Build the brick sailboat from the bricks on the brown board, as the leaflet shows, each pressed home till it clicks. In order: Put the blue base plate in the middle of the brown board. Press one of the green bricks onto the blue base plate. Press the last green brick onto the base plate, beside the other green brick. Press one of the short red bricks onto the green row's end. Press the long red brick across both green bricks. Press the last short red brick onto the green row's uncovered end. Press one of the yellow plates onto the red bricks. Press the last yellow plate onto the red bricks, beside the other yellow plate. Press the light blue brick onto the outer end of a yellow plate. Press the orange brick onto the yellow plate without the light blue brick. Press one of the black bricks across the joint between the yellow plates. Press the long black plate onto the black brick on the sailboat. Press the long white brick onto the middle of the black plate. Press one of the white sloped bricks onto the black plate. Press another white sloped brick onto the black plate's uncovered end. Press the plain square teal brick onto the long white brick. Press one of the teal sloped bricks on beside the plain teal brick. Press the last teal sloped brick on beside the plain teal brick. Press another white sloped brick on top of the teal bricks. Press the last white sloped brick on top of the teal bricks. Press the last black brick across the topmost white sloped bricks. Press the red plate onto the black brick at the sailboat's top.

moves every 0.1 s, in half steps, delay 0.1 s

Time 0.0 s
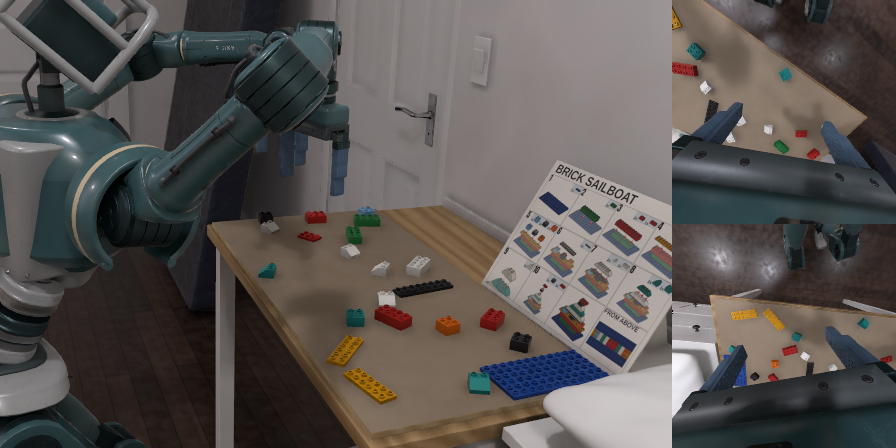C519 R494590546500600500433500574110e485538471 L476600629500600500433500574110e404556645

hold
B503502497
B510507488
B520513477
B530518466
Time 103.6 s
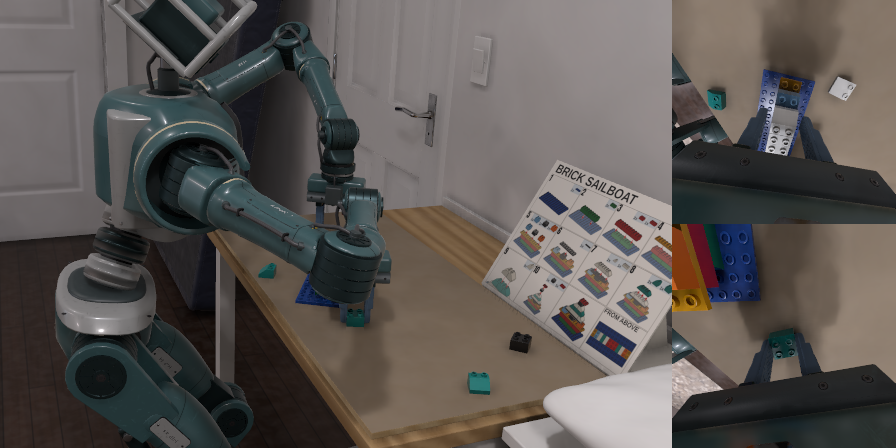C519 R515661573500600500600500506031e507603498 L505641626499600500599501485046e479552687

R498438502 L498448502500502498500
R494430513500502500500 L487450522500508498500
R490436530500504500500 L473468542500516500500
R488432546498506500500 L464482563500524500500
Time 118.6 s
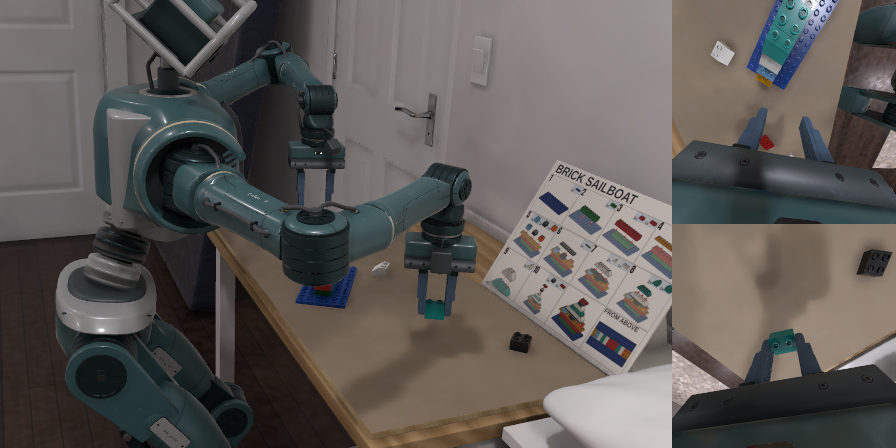C519 R545640546500600500600500494031e497592486 L493629642500600499402500479046e468565711

R437474587500502502500 L463526569502466502500
R438474585500504502500 L465526569500466502500
R437474587500504500500 L465528571500466500500e421522547
R437476587500504500500 L465528569502466500500
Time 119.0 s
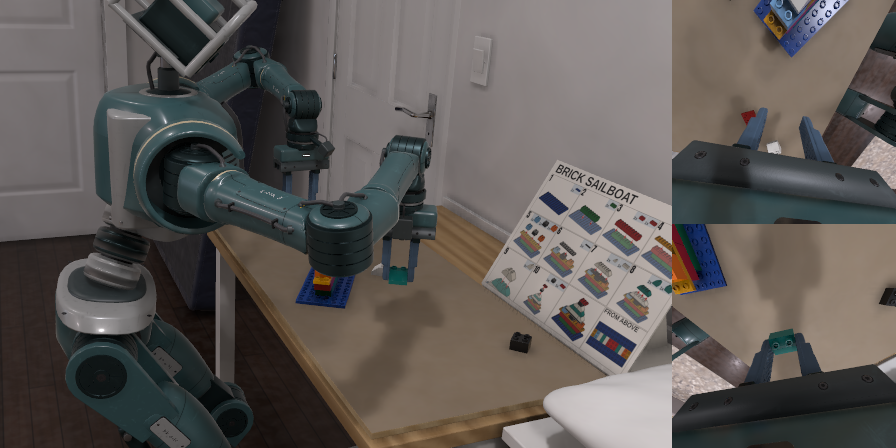C519 R531634565500600499600500491031e505591493 L485634658499600499411499454046e453570723

R435478589 L463530569502466500500
R439480589500504502500e548482576 L465532569500466500500
R437482589 L463534571500466500500
R439484587500504500500 L463534569502466500500
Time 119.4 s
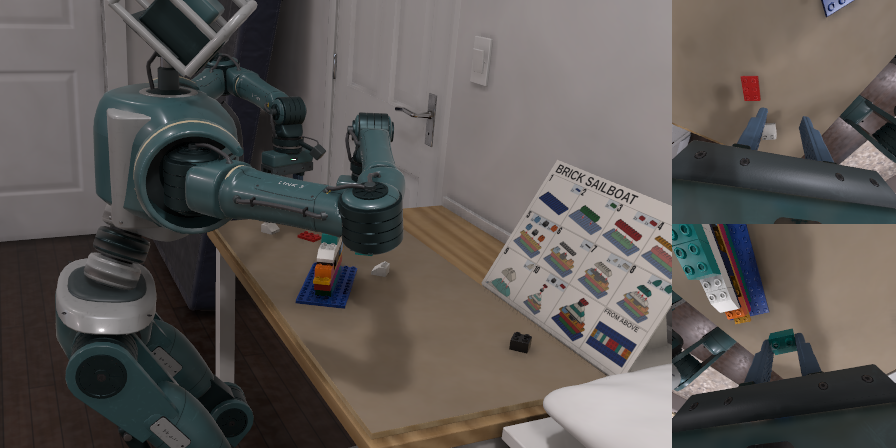C519 R517629585500600499599500489031e515588508 L477641673500600499426499432046e434577732

R440488582 L466536565502468500500
R447494573500502500500 L469536558502472500500
R459506556500502502500 L477534543500478500500
R474514536 L486528528500486500500
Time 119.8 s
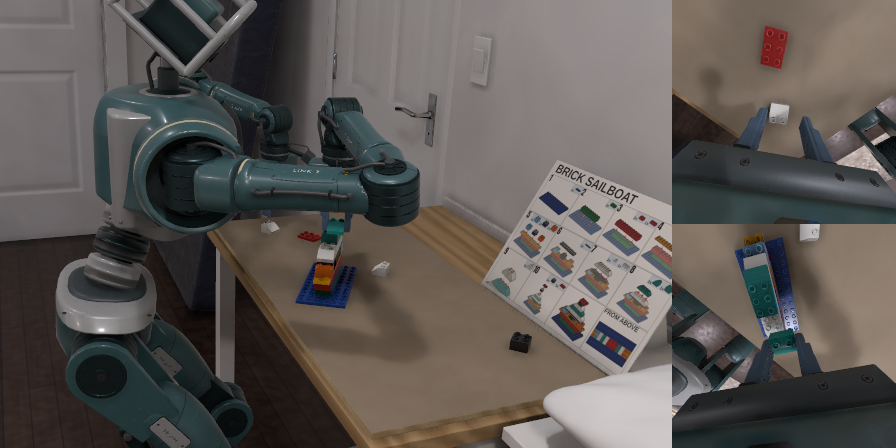C519 R504627602501600499599499487031e523585529 L469649687500600500444500417046e413586734

R488512518 L494516513
hold
hold
hold
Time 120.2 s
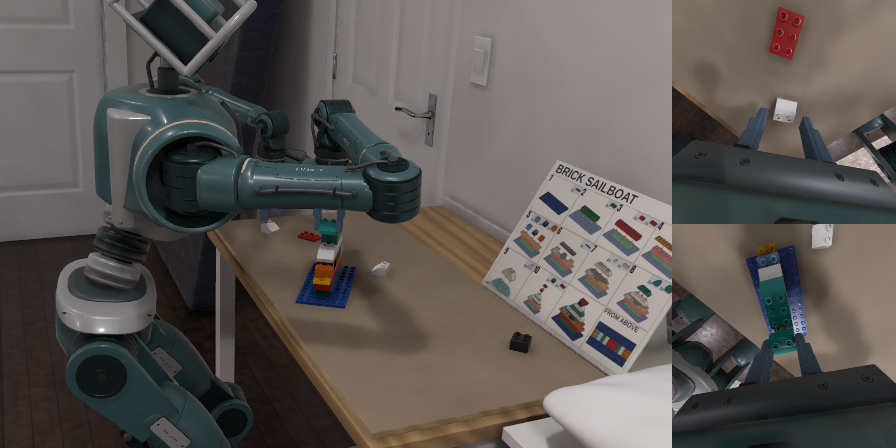C519 R502629605500600499599500487031e524586535 L468652689500600500447500415046e408588734

hold
R500506498
R501514496502500500500
R502524498
R500532500
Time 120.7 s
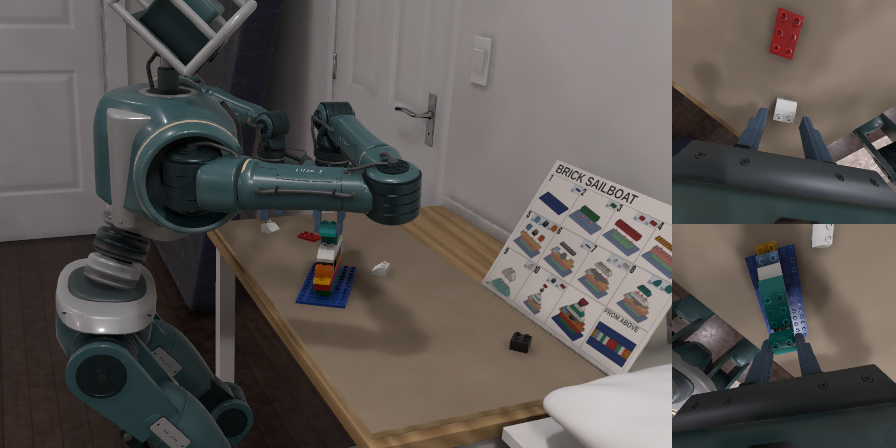C519 R502631605500600500599500487031e524587534 L468652689500600500447500415046e408588734

R500528502 L500500502
R500516502
R500508502
R500506502
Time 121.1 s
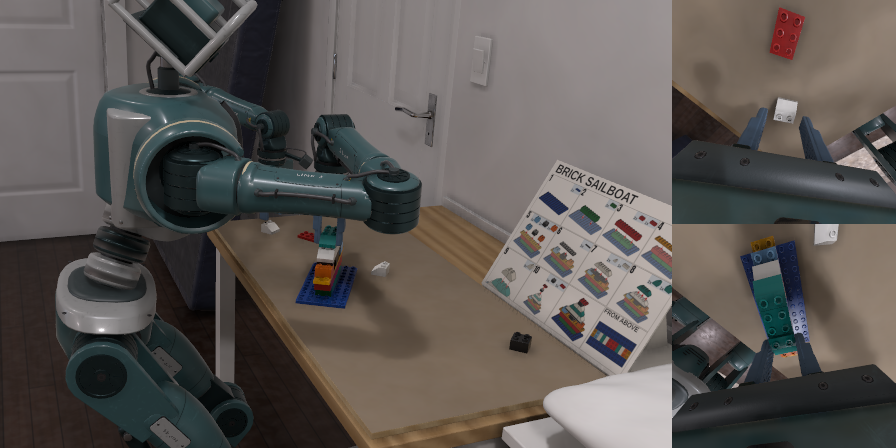C519 R502636605500600500599500487031e524590533 L468652689500600500447500415046e408588734

hold
hold
R500512500
R500520500
R500522502
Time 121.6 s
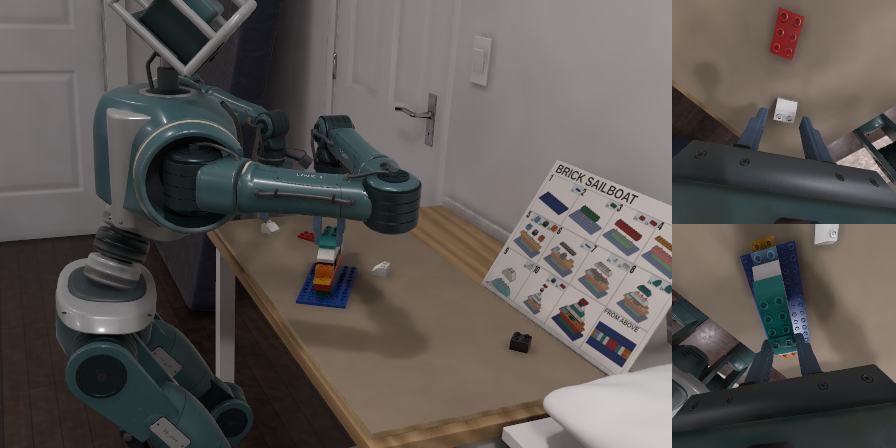C519 R502637605500600500599500487031e524590533 L468652689500600500447500415046e408588734

R500524502
hold
hold
R500512500
R500504500
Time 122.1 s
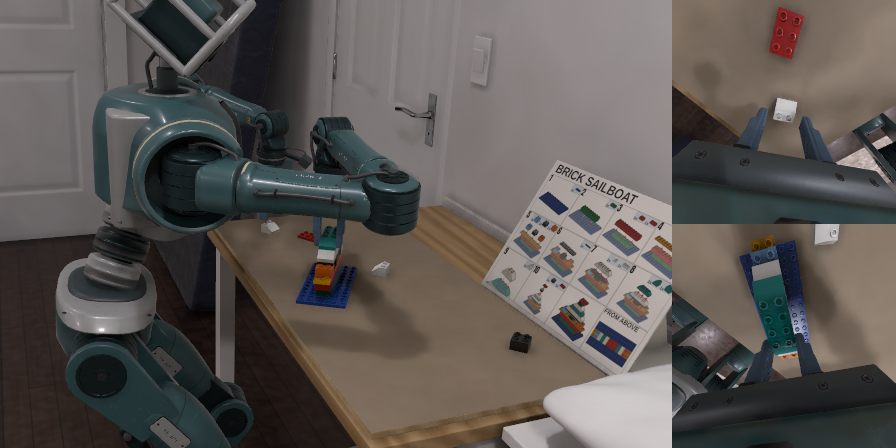C519 R502637605501600500599499487031e524591533 L468652689500600500447500415046e408588734

R500500500
R500500502500500500515
hold
hold
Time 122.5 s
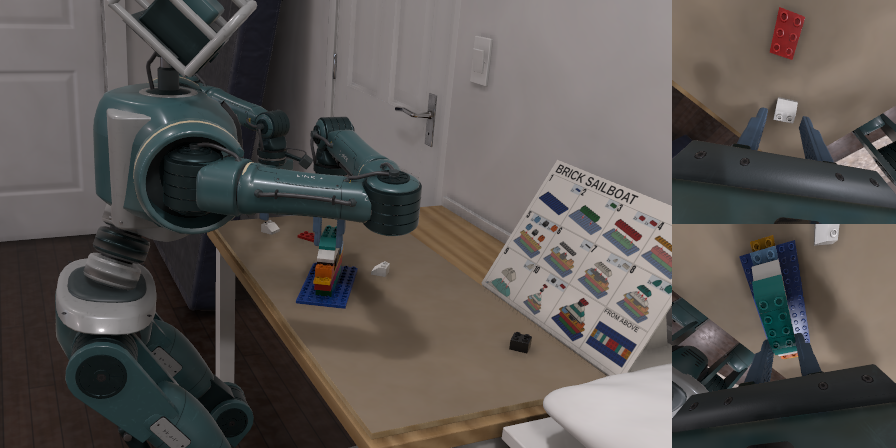C519 R502637605501600500599499487032e524591533 L468652689500600500447500415046e408588734

hold
R500496498
R500472500
R500450502
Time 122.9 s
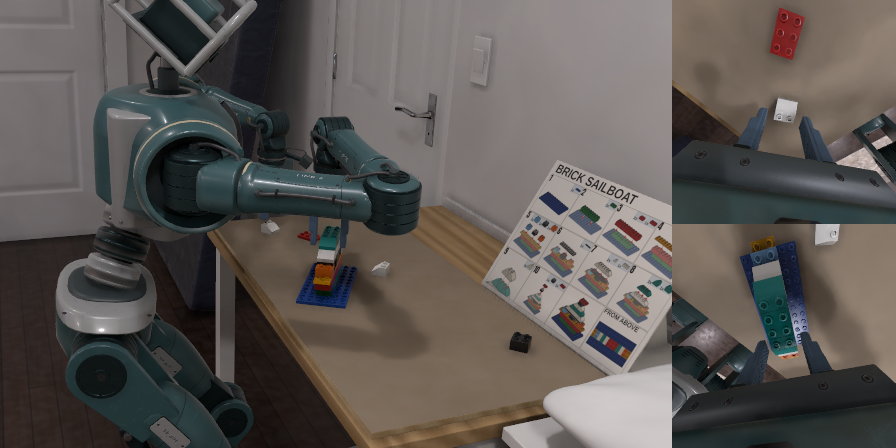C519 R502637605500600500599500487046e524590533 L468652689500600500447500415046e408588734

R507456507500490500500
R516476514500478500500
R521488519500470500500
R523490525500466500500
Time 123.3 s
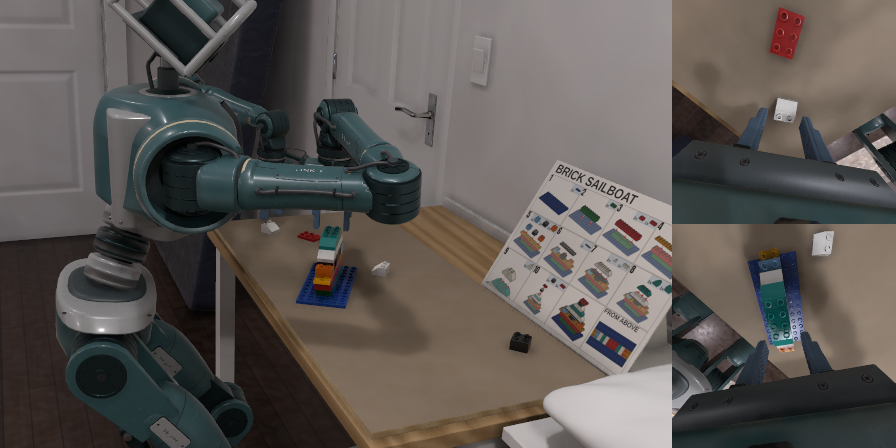C519 R504628607500600500600500495046e524586535 L468652689500600500447500415046e408588734

R526492527500464500500
R527496525500464500500
R525498525500464500500
R525498525500464500500
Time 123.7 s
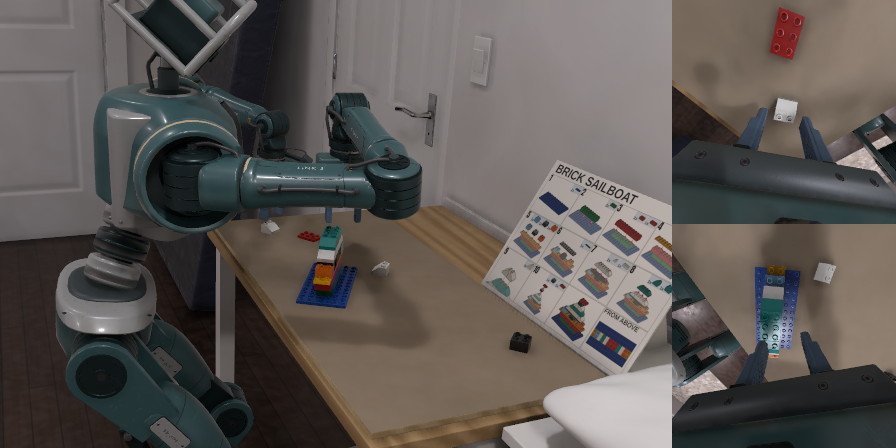C519 R509627612500600500598500521046e525586540 L468652689500600500447500415046e408588734

R525498525500462498500
R527500525500462498500
R525500525500464500500
R526502527502464500500
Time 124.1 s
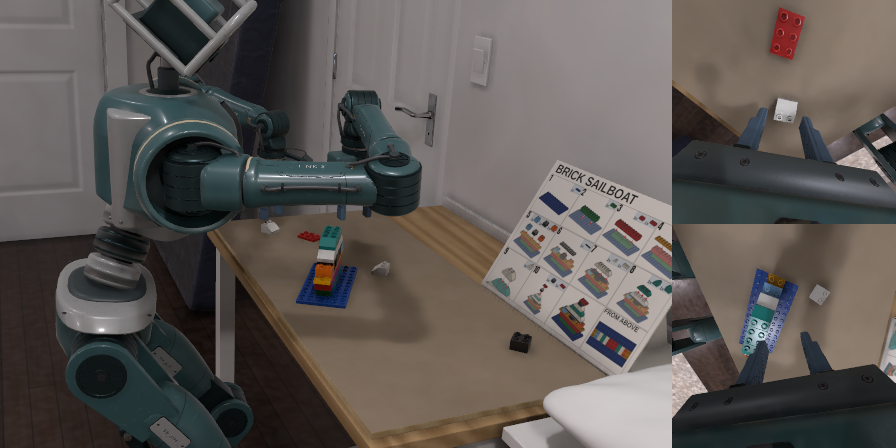C519 R515626618500600500588500548046e525586545 L468652689500600500447500415046e408588734

R526512527502464500500
R525524525500464500500
R525536525500462500500
R527544525500462498500
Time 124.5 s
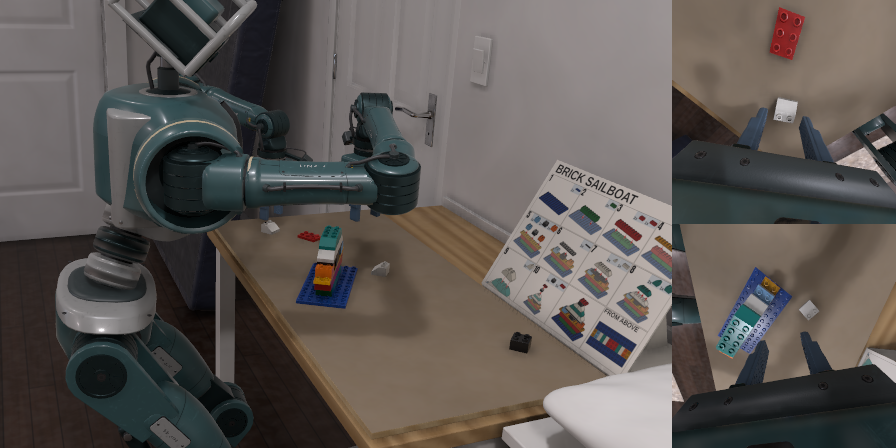C519 R521629623499600500572501570046e525588549 L468652689500600500447500415046e408588734

R526550527502464500500
R526550527502464500500
R525550523500466500500
R523548521500470498500
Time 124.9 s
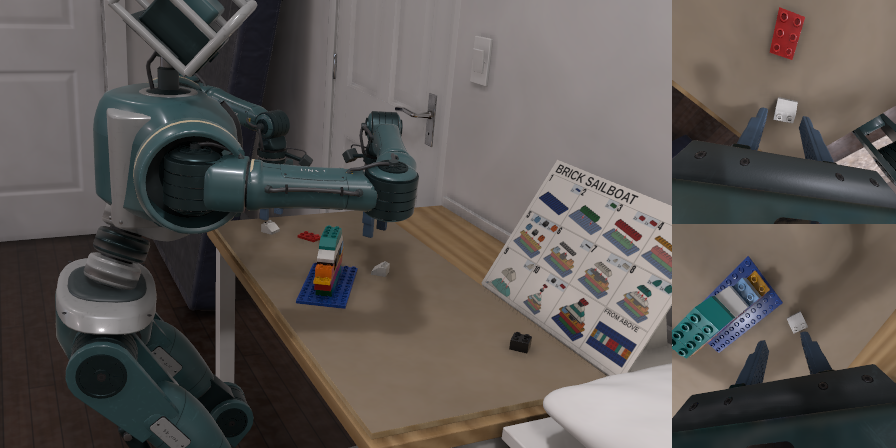C519 R526640629499600500549500587046e525592554 L468652689500600500447500415046e408588734

R516540516502476498500
R511532511502484500500
R505518505500492500500
hold
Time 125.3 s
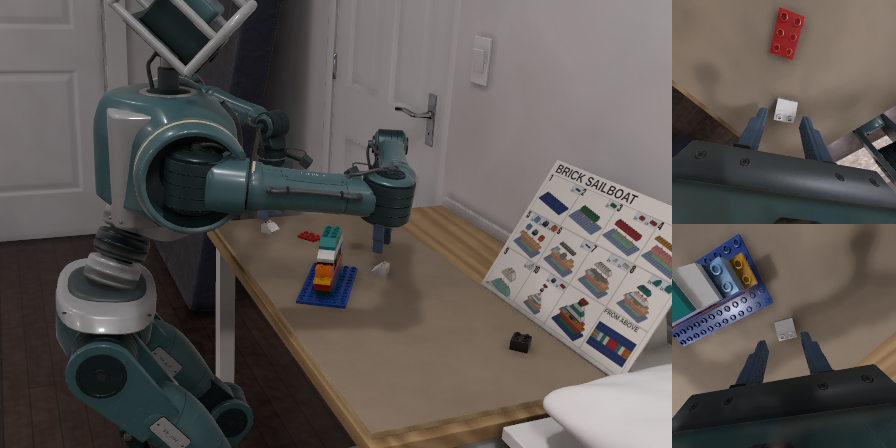C519 R530648632500600500532500595046e524596557 L468652689500600500447500415046e408588734

hold
hold
hold
R502534500500498500500
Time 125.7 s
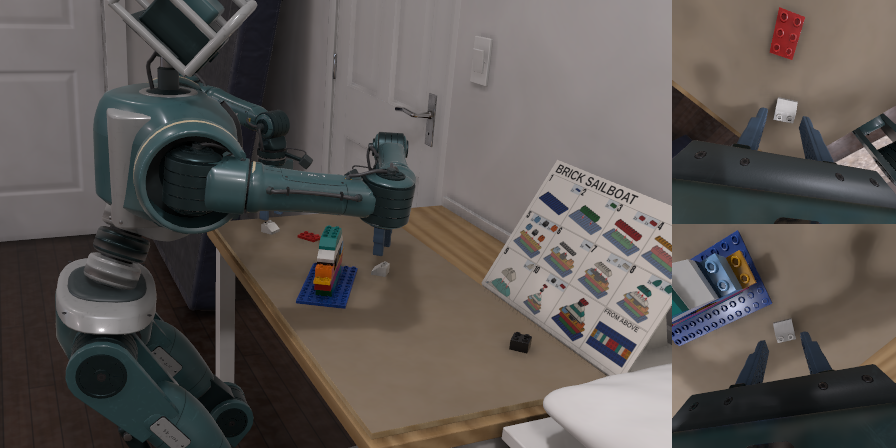C519 R530649633500600500531500595046e524597558 L468652689500600500447500415046e408588734

R502566500500496500493
R502562500
R500538502
R500516502
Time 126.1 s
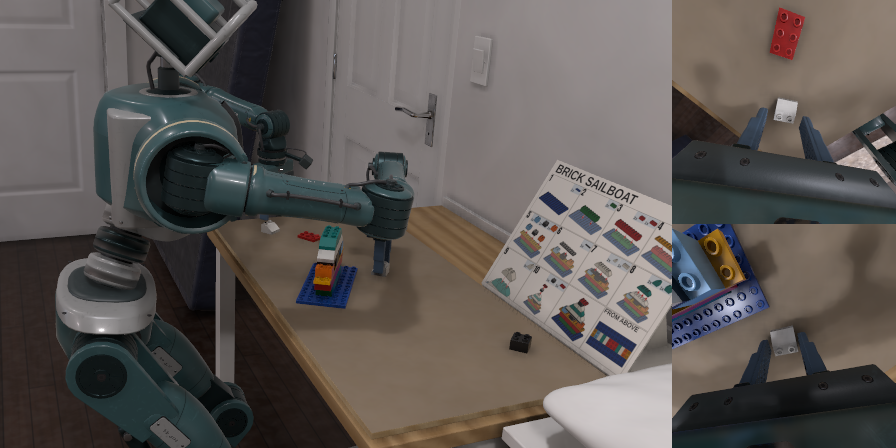C519 R531660633500600500529500596039e524601558 L468652689500600500447500415046e408588734

R500506500
hold
R500500498500500500482
hold
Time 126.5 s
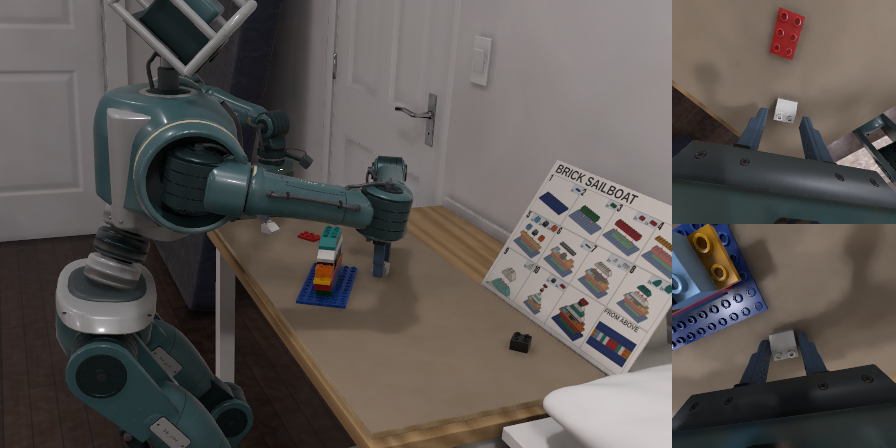C519 R530662633500600500529500596039e523603558 L468652689500600500447500415046e408588734

hold
hold
R500496500500500500490
R500474500500500500490
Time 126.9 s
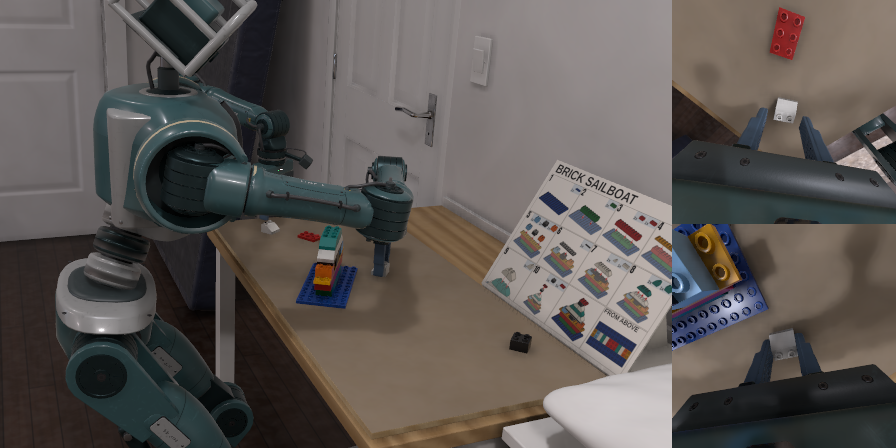C519 R530662633500600500529500596031e523603558 L468652689500600500447500415046e408588734

R500448500
R500438500
R498440500500502500500
R492448497500510500500
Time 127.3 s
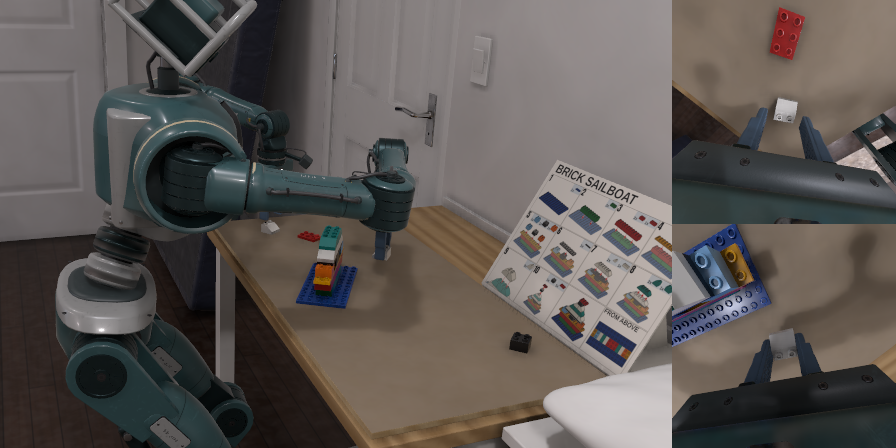C519 R531651633500600500529500596031e524598557 L468652689500600500447500415046e408588734

R485456492500520500500
R480458486498530500500
R478456485498536500500
R476458485500536502500
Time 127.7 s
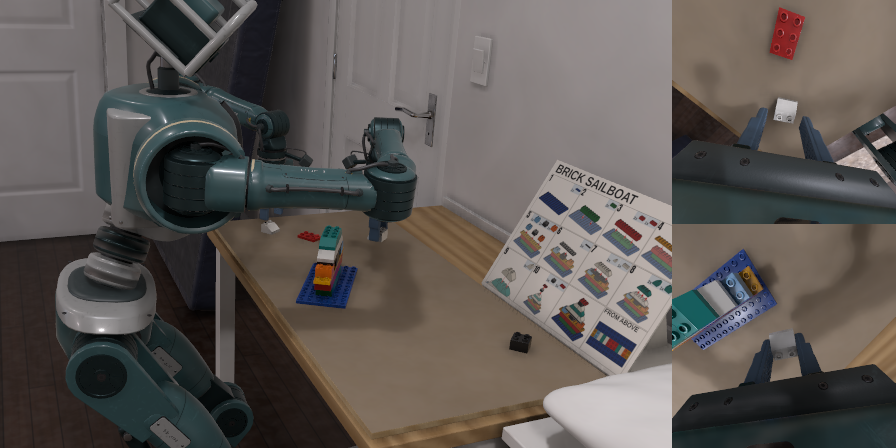C519 R527640631500600500546500589031e525593556 L468652689500600500447500415046e408588734

R474458485500536502500
R474460485500538500500
R476462485498538500500
R476464485498538500500
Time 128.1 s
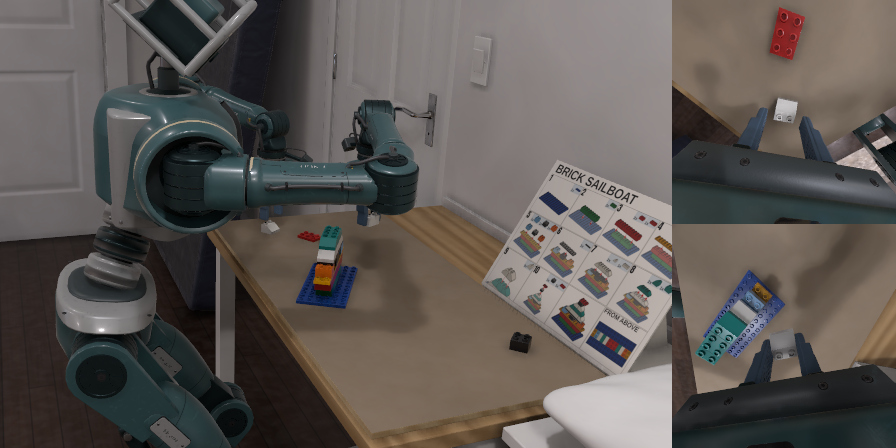C519 R522631628500600500569500572031e525589553 L468652689500600500447500415046e408588734

R476472487500536500500e499464490
R476484485500536500500e498460486
R474496485500538502500e498474486
R476502485500536502500e500492486
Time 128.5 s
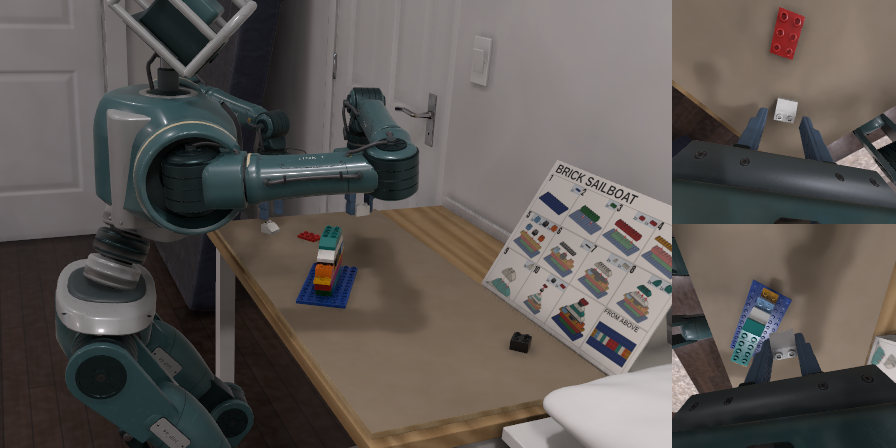C519 R516626624500600499587500550031e525582551 L468652689500600500447500415046e408589734

R476502485500536500500
R476502485498536500500
R474502485498538500500
R476504487500538500500
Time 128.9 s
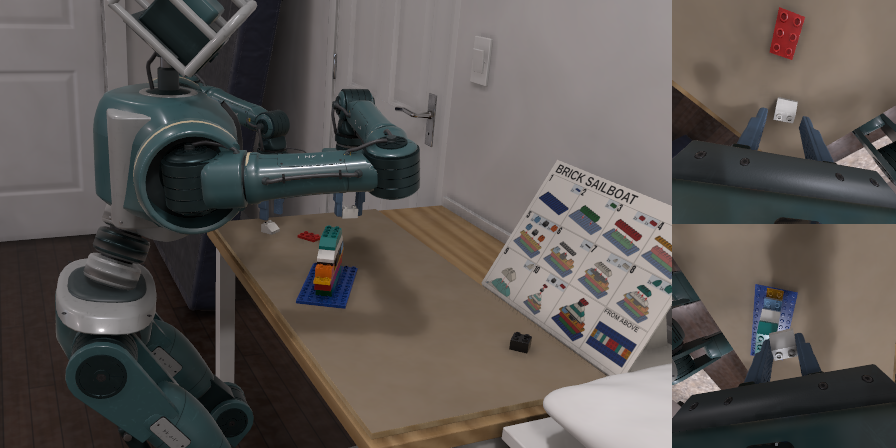C519 R511627621500600499597500524031e525581548 L468652689500600500447500415046e408588734

R476504487500536500500
R478506487500534500500
R480508486500532500500
R485508490498524502500
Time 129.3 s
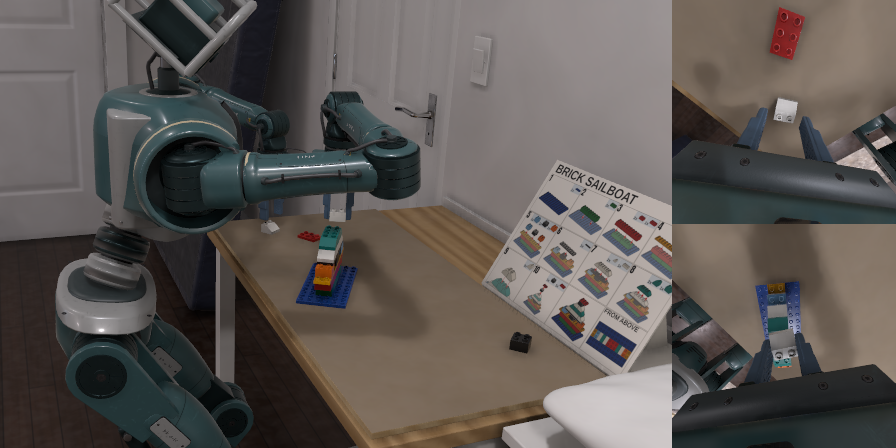C519 R506628618501600499600499497031e525580546 L468652689500600500447500415046e408588734

R489508493498516502500
R494506497500508500500
hold
hold
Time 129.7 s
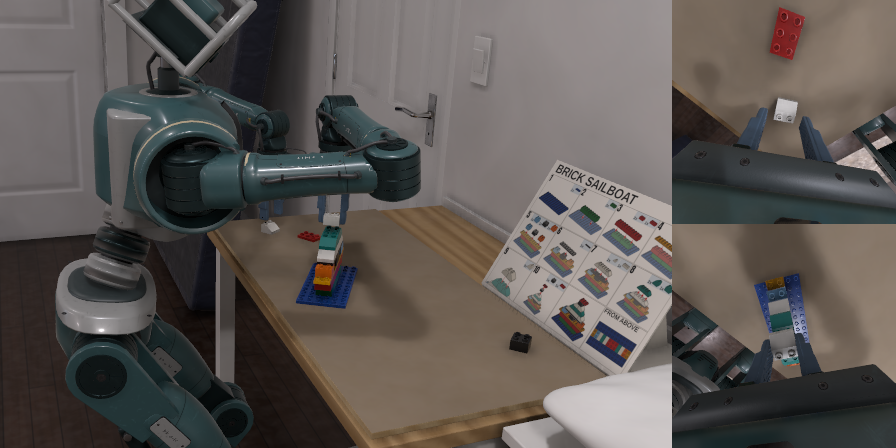C519 R504629617500600499599500487031e525581545 L468652689500600500447500415046e408588734

hold
R502506500
R502514500
R502514500
R500510500
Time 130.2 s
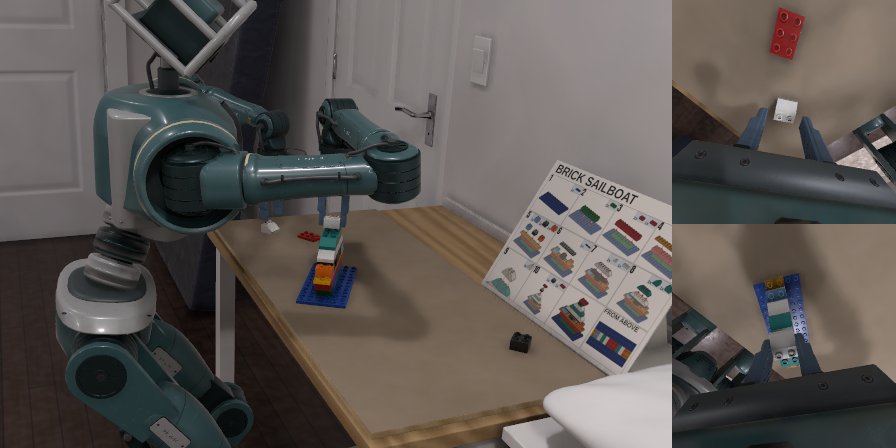C519 R504631617500600499599500487031e525582545 L468652689500600500447500415046e408588734

R500506500
R500504498
hold
R500504498500500500500
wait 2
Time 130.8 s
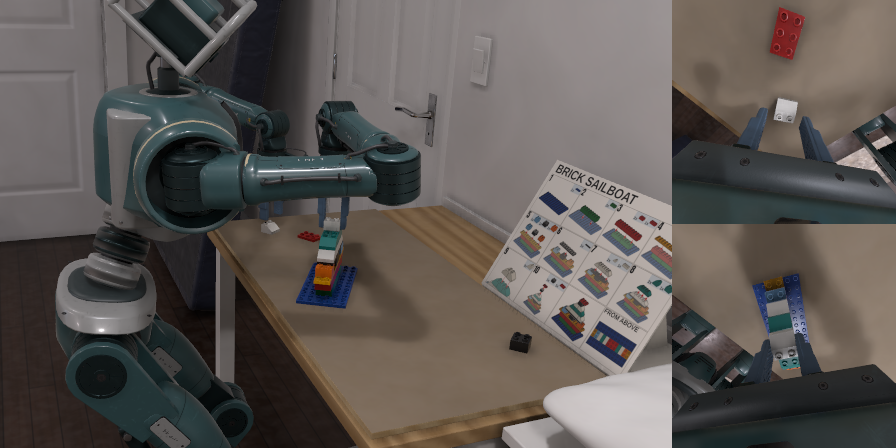C519 R504632617500600500599500487031e525582545 L468652689500600500447500415046e408588734

R500512498
R500520498
R500524498
R500524498
hold
